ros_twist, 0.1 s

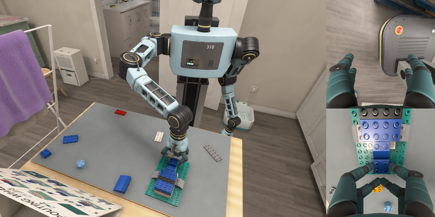R 540 -96 883, 2 0 -100, -27 -96 0, 25, tips 19 -19 130, 19 22 130, -19 5 126, -19 -5 126. L 58 268 468, 0 -18 -98, 0 -98 18, 112, tips 19 66 131, 19 -66 131, -19 -66 131, -19 66 131. Base. Camera 990 -122 1499, -78 -5 -62, -9 100 3

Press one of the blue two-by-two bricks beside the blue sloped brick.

right_twist: {linear: {x: 0.001, y: -0.001, z: 0.044}, angular: {x: 0.00, y: 0.00, z: 0.00}}
right_gripper: {position: 0.010}
right_thumb: {thumb_x: 0.000, thumb_y: 0.000, thumb_z: 0.000}
right_index: {index_x: 0.000, index_y: 0.000, index_z: 0.000}
right_middle: {middle_x: 0.000, middle_y: 0.000, middle_z: 0.000}
right_ring: {ring_x: 0.000, ring_y: 0.000, ring_z: 0.000}
left_twist: {linear: {x: 0.000, y: 0.000, z: 0.000}, angular: {x: 0.00, y: 0.00, z: 0.00}}
left_gripper: {position: 0.112}
left_thumb: {thumb_x: 0.000, thumb_y: 0.000, thumb_z: 0.000}
left_index: {index_x: 0.000, index_y: 0.000, index_z: 0.000}
left_middle: {middle_x: 0.000, middle_y: 0.000, middle_z: 0.000}
left_ring: {ring_x: 0.000, ring_y: 0.000, ring_z: 0.000}
cmd_vel: {linear: {x: 0.000, y: 0.000}, angular: {z: 0.00}}
